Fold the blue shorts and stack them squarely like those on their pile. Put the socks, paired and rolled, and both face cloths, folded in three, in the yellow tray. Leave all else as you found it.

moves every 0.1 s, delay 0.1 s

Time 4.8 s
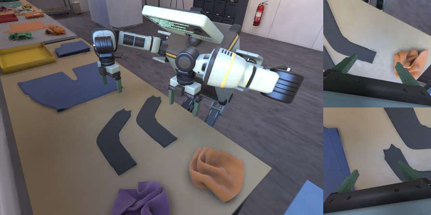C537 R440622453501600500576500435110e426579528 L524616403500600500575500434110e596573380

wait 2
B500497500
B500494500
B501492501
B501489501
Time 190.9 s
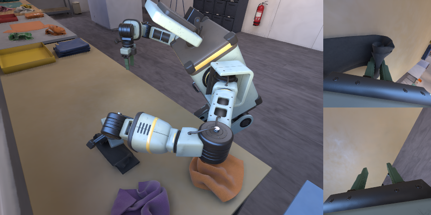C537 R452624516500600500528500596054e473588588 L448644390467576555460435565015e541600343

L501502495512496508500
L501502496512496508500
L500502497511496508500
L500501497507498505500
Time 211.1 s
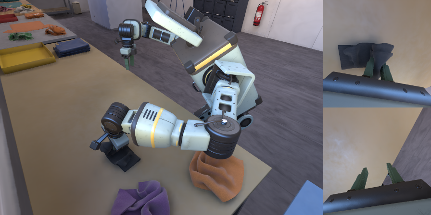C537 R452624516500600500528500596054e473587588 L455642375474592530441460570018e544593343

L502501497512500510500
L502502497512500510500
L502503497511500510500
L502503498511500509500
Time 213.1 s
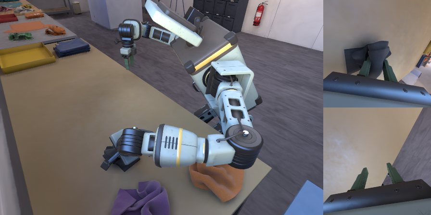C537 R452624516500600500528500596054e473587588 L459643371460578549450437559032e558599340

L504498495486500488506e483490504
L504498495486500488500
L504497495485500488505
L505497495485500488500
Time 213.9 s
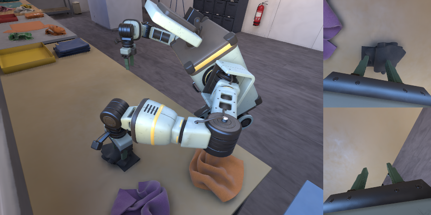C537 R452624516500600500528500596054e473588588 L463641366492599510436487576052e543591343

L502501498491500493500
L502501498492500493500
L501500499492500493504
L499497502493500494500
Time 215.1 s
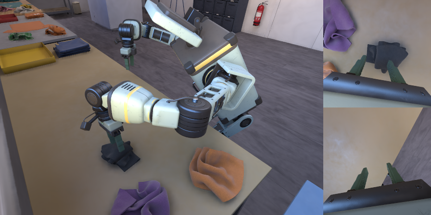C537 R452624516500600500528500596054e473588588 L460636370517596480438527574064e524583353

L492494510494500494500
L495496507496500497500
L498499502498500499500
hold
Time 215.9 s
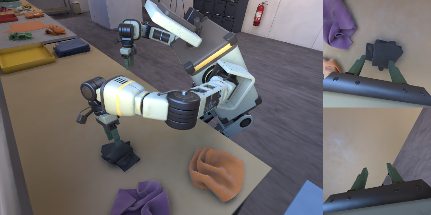C537 R452624516500600500528500596054e473588588 L457634373521595476439532572065e517581359

L503506498509500508500
L503506499509500507500
L503506499508500507500
L502507499505500505500
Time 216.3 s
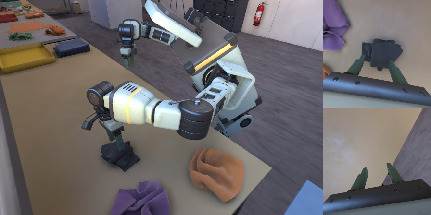C537 R452624516500600500528500596054e473588588 L459637372511599487436517575067e525584352

L501509500
L500510500501500500500
L500510500501500500500
L500509499
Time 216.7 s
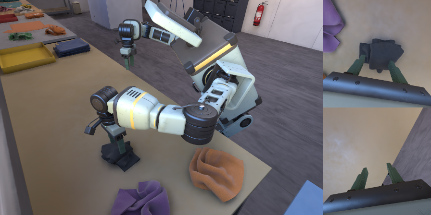C537 R452624516500600500528500596054e473588588 L459641372506599492436510576067e528586350

L500509500501500501500
L500510500
L500510500
L500509500
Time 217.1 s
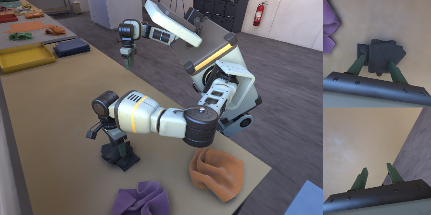C537 R452624516500600500528500596054e473588588 L460645372506600493436509576067e529588349

L500509500
L500510500501500501500
L500509500
L500505499
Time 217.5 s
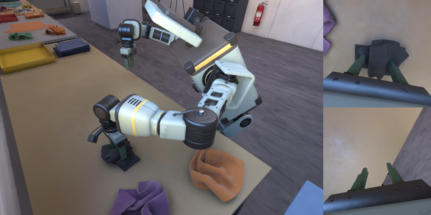C537 R452624516500600500528500596054e473588588 L460649372505600494436508576067e529590349

hold
L500501500
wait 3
L499501500500500500494
L499501500500500500487
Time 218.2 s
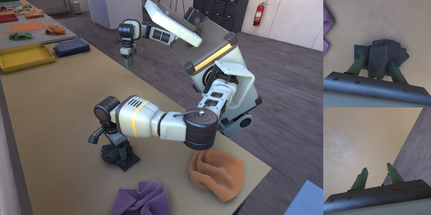C537 R452624516500600500528500596054e473588588 L460650372505600494436507576067e529590349

L500500500501500500500
L500500500501500500492
hold
L500500500500500501490
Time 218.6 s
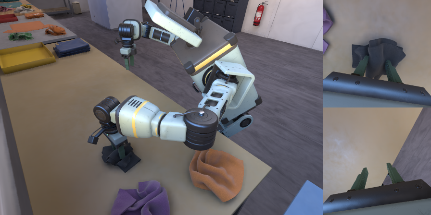C537 R452624516500600500528500596054e473588588 L459650372504600495436506576046e529590349

L500501500501500501490
L501501499502500501492
L501502499502500501500
L500502499502500502490
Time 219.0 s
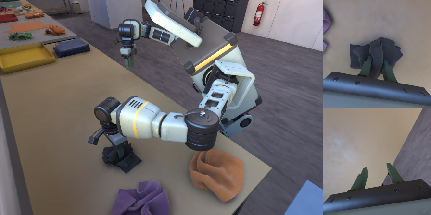C537 R452624516500600500528500596054e473588588 L459650372503600497436504576029e530591348

L500502500
L501502500501500501500
L500501499501500501500
L500501499
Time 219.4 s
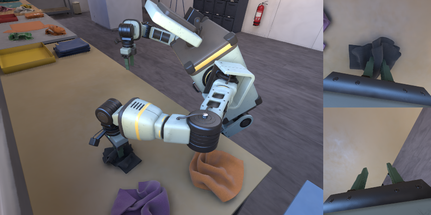C537 R452624516500600500528500596054e473588588 L460650372501600499436501576019e532591347

hold
L500501500500500500497
hold
L500501500500500500496
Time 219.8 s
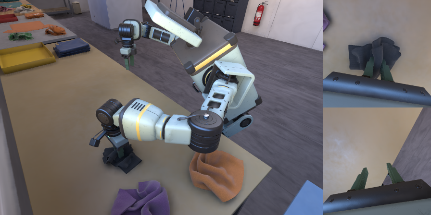C537 R452624516500600500528500596054e473588588 L460650372500600500436500577017e532592347

Le499497500
L500501500500500500497
hold
hold
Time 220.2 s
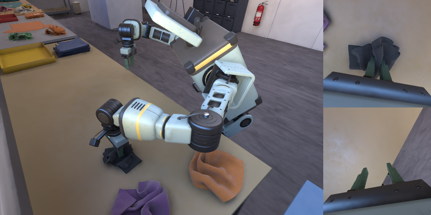C537 R452624516500600500528500596054e473588588 L460650372500600500436500577014e532591347

hold
L500500500500500500495
hold
hold
hold
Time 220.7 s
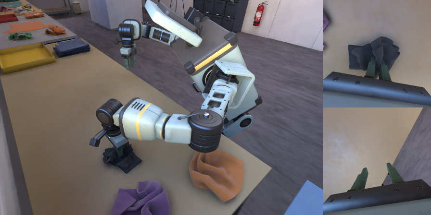C537 R452624516500600500528500596054e473588588 L460650372500600500436500577011e532591347

L500500499500500500494
L500500499500500500494
L500500500500500500495
L500500500500500499495
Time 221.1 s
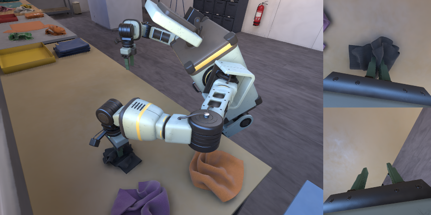C537 R452624516500600500528500596054e473588588 L460650372500600500436500577009e532591347

L500500500500500500495
L500500500
L500499500
hold
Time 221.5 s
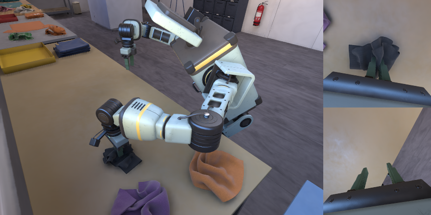C537 R452624516500600500528500596054e473588588 L460650372500600500436500576009e532591347

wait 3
L500498500
L499496501501500501500
L499494502502500502500
L499493502503500502500
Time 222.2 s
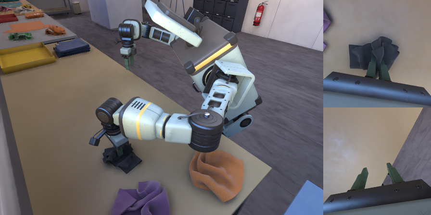C537 R452624516500600500528500596054e473588588 L460649372500600500436500576009e533590347

L498492501503500502500
L498492501502500502500
L499492502502500502500
L499492502502500502500
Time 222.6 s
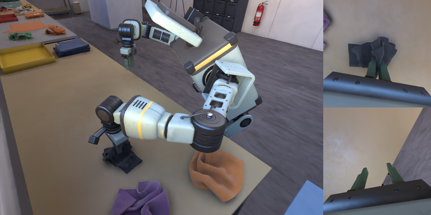C537 R452624516500600500528500596054e473588588 L459646373496600504435494576009e534590347

L499493501502501502500
L499495501502501501500
L499497501
hold
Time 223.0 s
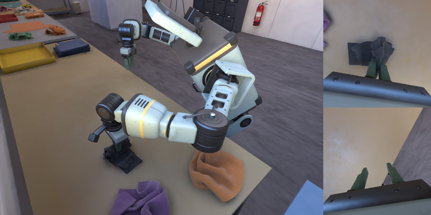C537 R452624516500600500528500596054e473588588 L458643373494600507436491576009e535590346

hold
hold
L498498502505500505500
L496497505510500509500
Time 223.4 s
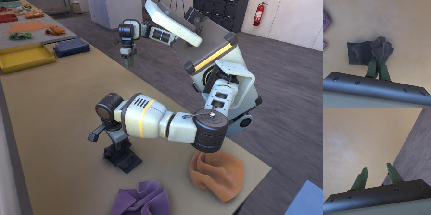C537 R452624516500600500528500596054e473588588 L458642374493599508436489576009e535590346

L495496507512500510500
L494495508513500510500
L493496508513500510500
L493497507512500510500
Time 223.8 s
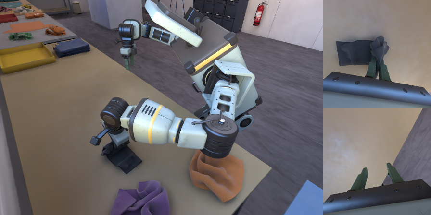C537 R452624516500600500528500596054e473588588 L456640377479594525439467572009e541592344

L493500508512500510500
L493501509513500511500
L493502509513500511500
L493502508513500511500
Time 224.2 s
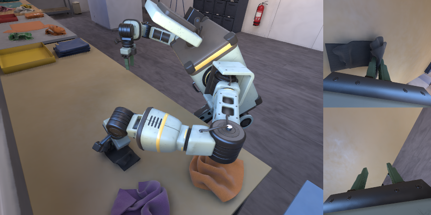C537 R452624516500600500528500596054e473588588 L453640381465584542446445564009e546596342

L494502506512500510500
L496502504511500509500
L498503501509500508500
L500505499508500507500
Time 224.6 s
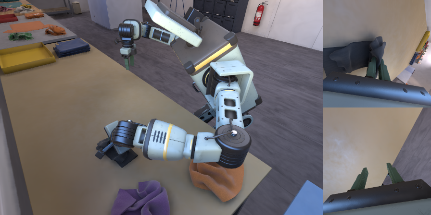C537 R452624516500600500528500596054e473588588 L450641383454570555455428553009e551600341

L501506499507500506500
L502507498506500505500
L502508498505500504500
L502508498505500504500
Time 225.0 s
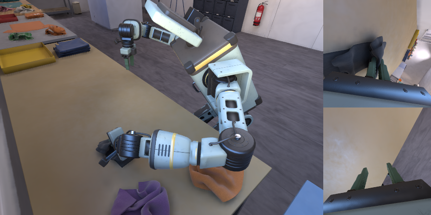C537 R452624516500600500528500596054e473588588 L451644382449561561461421547009e555602340

L502507498505500504500
L501506498504500504500
hold
L500501500501500501500
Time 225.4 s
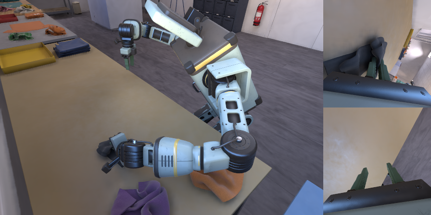C537 R452624516500600500528500596054e473588588 L452647381446554565466416541009e557604340

hold
hold
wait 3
L501500499495500495510
L503500497489500491514e494488500
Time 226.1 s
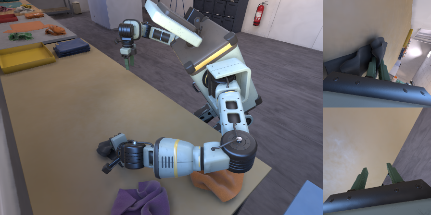C537 R452624516500600500528500596054e473588588 L452647381446553565466415541009e557604340

L503499497487500489500
L504498496487500489521
L504499495487500489500
L504499495487500489526
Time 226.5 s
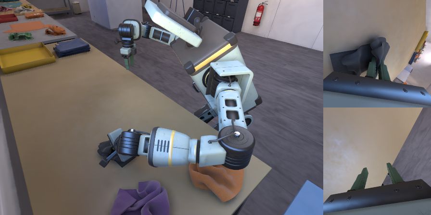C537 R452624516500600500528500596054e473588588 L453647380455571554454430555009e554600340

L504500496486500489500
L504500496486500488506
L504500496486500488500
L503499495486500488505
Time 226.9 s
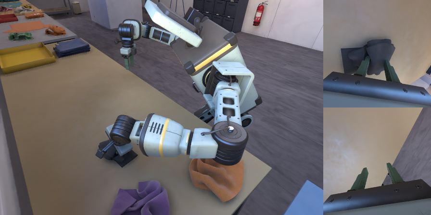C537 R452624516500600500528500596054e473588588 L455646378469587538444451567041e547596342

L503498496485500488500
L504498496486500488503
L503499497488500490500
L502501497490500492500
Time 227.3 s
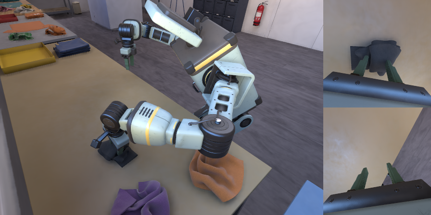C537 R452624516500600500528500596054e473588588 L456646376483596520438474574049e538592345

L502501498491500493500
L502501498491500493505
L501500499491500492500
L501499499491500492503
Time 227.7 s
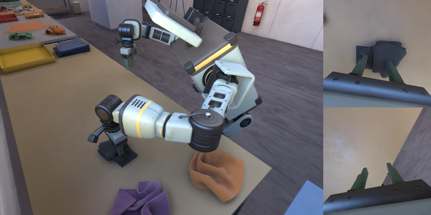C537 R452624516500600500528500596054e473588588 L457646375495600505436493576054e532590348

L499493501492500494500
L497487504494500495500
L496485506494500495500
L496485506494500495505
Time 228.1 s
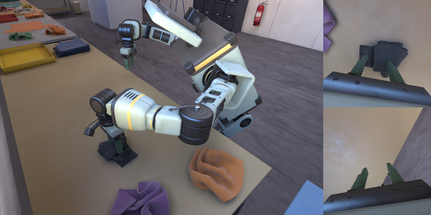C537 R452624516500600500528500596054e473588588 L457644375505600493436509576057e525587352

L496484505494500495500
L495484506494500495503
L493488508494500495500
L492492511493500494503
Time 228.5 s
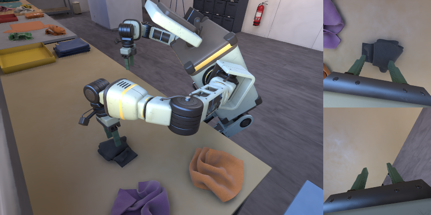C537 R452624516500600500528500596054e473588588 L455637377513598484437520575065e518583357

L491494512493500494500e479490522
L491494511493500495500e482487522
L495495507496500497500
L498498502
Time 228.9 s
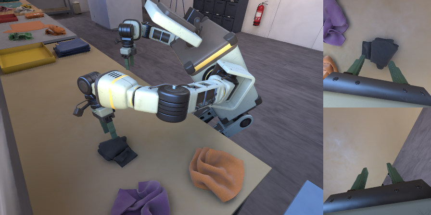C537 R452624516500600500528500596054e473588588 L451634382521594475439533572068e509579366

hold
hold
L503507499501500501510
L505513498503499502520
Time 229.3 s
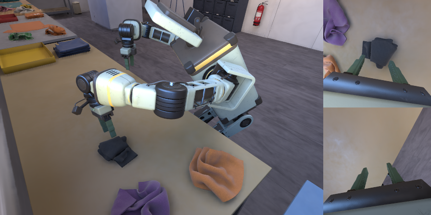C537 R452624516500600500528500596054e473588588 L450633383523593473440536571068e508578367

L507515496504498503500
L506514496504498503513
L506514497503499503500
L506513497503499503500
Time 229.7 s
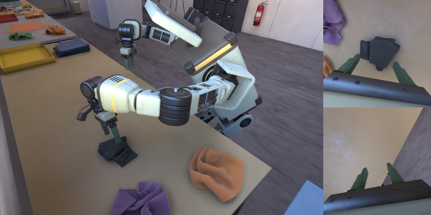C537 R452624516500600500528500596054e473588588 L453639382520595478437530572098e512581363

L503512499503499503500
L501511500503499502500
L500511501502500502500
L499511500502500502503
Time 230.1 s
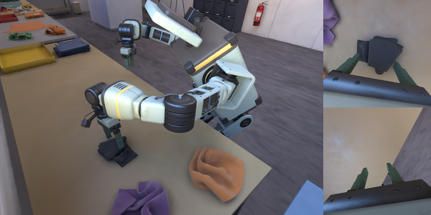C537 R452624516500600500528500596054e473588588 L455644381516597482435524572098e515584359

L499510500502500502500
L499510500502500502500
L499511501502500502500
L499510501502500502500
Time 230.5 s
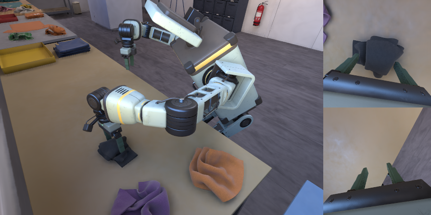C537 R452624516500600500528500596054e473588588 L454649381513598485434520573101e516587358

L500506500
hold
hold
hold
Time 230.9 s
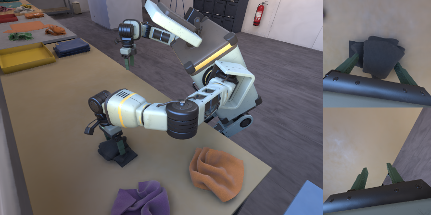C537 R452624516500600500528500596054e473588588 L454652381512598486434518573101e517588357

L500500501501500500494
L499501501501500500487
hold
L499501501500500501493
hold
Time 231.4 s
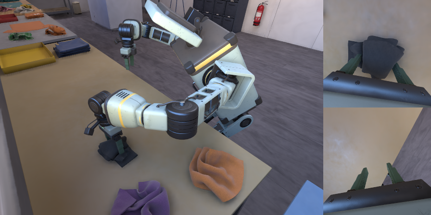C537 R452624516500600500528500596054e473588588 L454652382512599487434517573088e517588357

L500501500501500500490
L500501500500500499500
L500500500498500498490
hold
